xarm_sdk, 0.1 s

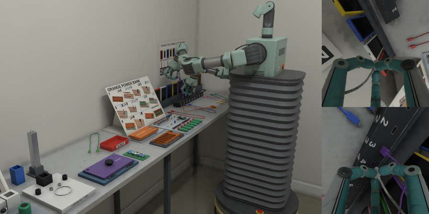R 646 -174 64, 38 1 -93, 93 0 38, 9, tips 0 -6 133, 14 8 133, -14 8 132. L 671 37 222, 41 -2 -91, -91 0 -41, 7, tips 0 8 131, 12 -6 133, -12 -5 133. Base. Camera -462 1926 679, 52 -81 -29, -84 -54 0
right.set_servo_cartesian([646.2, -173.7, 63.7, 157.9, -0.5, 89.9])
right.set_gripper_position(56)
right.move_thumb(0.0, -5.7, 132.7)
right.move_index(14.3, 7.8, 132.6)
right.move_middle(-14.2, 7.6, 132.5)
left.set_servo_cartesian([671.0, 37.0, 222.3, -155.8, -1.2, -90.6])
left.set_gripper_position(42)
left.move_thumb(0.0, 8.5, 131.5)
left.move_index(11.9, -5.9, 132.8)
left.move_middle(-11.5, -5.5, 132.9)
base.move(0.0, 0.0, 0.0)

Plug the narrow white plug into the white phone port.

right.set_servo_cartesian([646.2, -173.8, 62.9, 157.9, -0.5, 89.8])
right.set_gripper_position(39)
right.move_thumb(0.0, 11.4, 117.5)
right.move_index(-9.7, -5.7, 111.2)
right.move_middle(9.8, -5.8, 111.0)
left.set_servo_cartesian([671.2, 37.1, 222.1, -155.8, -1.2, -90.6])
left.set_gripper_position(45)
left.move_thumb(0.0, -6.6, 118.4)
left.move_index(-12.0, 6.9, 110.5)
left.move_middle(13.5, 7.3, 109.6)
